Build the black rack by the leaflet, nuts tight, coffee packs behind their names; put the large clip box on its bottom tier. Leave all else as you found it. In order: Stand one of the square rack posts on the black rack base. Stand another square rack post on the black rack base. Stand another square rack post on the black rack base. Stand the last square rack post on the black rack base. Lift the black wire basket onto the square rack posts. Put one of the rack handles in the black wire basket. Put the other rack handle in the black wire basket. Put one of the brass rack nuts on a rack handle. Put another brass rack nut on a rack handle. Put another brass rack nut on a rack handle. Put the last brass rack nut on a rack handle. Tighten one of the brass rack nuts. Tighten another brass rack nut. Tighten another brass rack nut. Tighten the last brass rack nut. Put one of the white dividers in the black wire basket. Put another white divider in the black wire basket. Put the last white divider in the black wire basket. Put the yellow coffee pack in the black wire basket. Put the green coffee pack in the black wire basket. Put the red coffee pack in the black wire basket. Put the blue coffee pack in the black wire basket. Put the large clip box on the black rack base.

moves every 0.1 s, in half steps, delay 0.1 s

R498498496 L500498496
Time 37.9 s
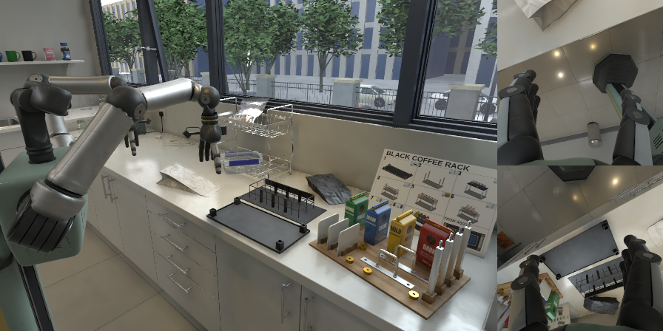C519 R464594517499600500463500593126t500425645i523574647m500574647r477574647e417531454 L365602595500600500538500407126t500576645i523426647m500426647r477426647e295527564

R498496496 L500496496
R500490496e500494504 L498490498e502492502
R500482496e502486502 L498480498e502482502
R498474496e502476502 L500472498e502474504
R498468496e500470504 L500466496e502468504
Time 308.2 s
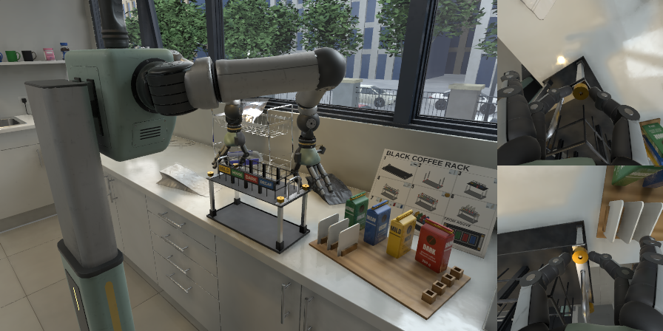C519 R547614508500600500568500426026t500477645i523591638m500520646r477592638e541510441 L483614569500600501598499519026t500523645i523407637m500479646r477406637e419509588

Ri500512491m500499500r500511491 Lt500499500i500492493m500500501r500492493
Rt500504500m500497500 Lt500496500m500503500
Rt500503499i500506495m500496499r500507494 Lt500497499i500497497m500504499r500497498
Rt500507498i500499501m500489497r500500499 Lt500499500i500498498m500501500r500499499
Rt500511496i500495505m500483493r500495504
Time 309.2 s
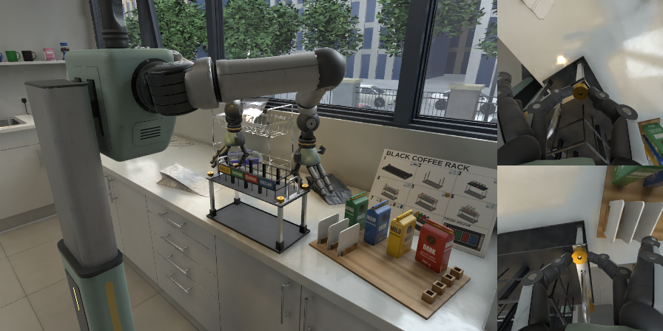C519 R547614508499600500567500426018t500480644i523593638m500516645r477594636e541510442 L483614569500600501598499519018t500519644i523402633m500484646r477403634e419509588

R496498498502588498500r500494504 L498500500500586500500t500490497i500507505m500514495r500507505
R496498498502612498500r500494504 L498500500500612500500t500491497i500507504m500512496
R498498498500612500500t500509497m500486495r500494503 L496498498498614500500t500493498i500505503m500510497
R498498500500578500500t500504499m500494498r500498501 L496498500498578500500t500497499i500499500m500505499r500498499
R498498500500528500500t500499500i500501500m500501500r500503498 L496500500500526500500t500501500i500495497m500501500r500496497
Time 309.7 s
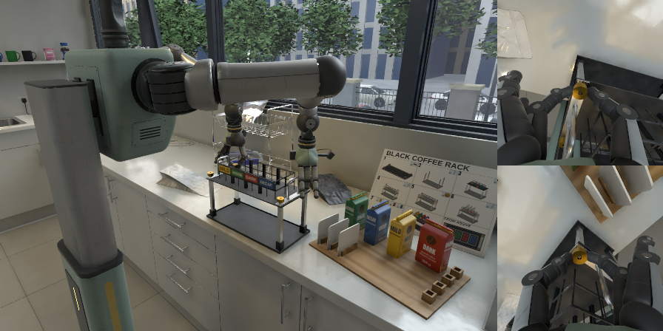C519 R547614508500600501499501400018t500481644i523589640m500516645r477585642e542514440 L484614569501600500585499447018t500519645i523411638m500483646r477410639e421503586

R496498498500464500500 L496500500502464500500m500500499e502504500
R498498498500414500500t500499500e497482512 L496500498500414500500t500501500m500499500
R498498500500388500500t500499500m500501500 L498498500500388498500t500501500
R498496500500386500500i500509493r500515489 L498498500502386500500t500499500i500491493r500487490
R496496500500422500500t500505499i500513490m500493498r500512491 L496498502502422500500t500494498i500494495m500508497r500488491
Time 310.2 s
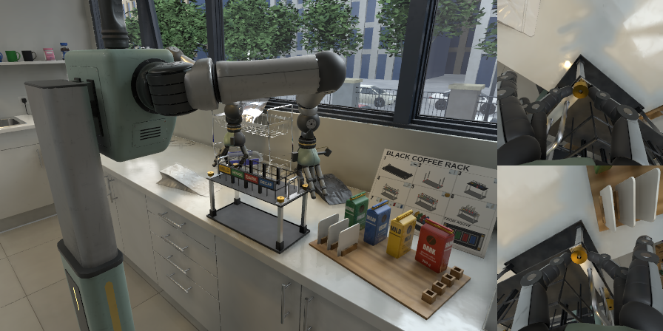C519 R547614508500600501548501412023t500478644i523589640m500519646r477588640e542512441 L484614569501600500600499496023t500521645i523406636m500481646r477411640e420506587

R496498500500470500500t500509497i500509493m500485495r500504497 L496500500500470500500t500489496i500501501m500515494r500493494
Rt500512496i500501499m500482493r500496503 Lt500487496i500506505m500519493r500502501
R498498498500504500500i500495504r500494505 L498498498500504500500t500488496i500506505m500517494r500506505
R496498498500540500500t500512496i500494505r500493505 L498498498500542500500i500507505r500507505
R496498500500588500500i500493505m500484494r500493504 L496498498500588500500t500489496i500507505r500507505
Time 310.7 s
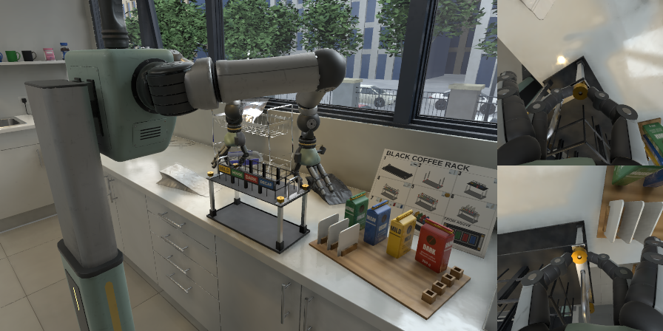C519 R547614508499600500564501423018t500480644i523595636m500516645r477594636e541511441 L484615569500600500599500515018t500519644i523406636m500483646r477405636e419508588

R496498500500612498500i500496503r500495503e500516502 L496498498500612500500t500490496i500507504m500515494r500507504e511470489
R498498498500614498500t500509497m500486495r500497502 L498498500498612500500t500492497i500505503m500512495r500505503
R498498498500578500500t500504499i500501499m500494498r500501500 L498498500498576500500t500497499i500500499m500505498r500500501
R498498498500526500500t500499500i500502498m500500499r500502499 Lt500501500i500495497m500500501r500496498
R498498500500464500500m500501500 L496498500502466498500i500495497m500499500
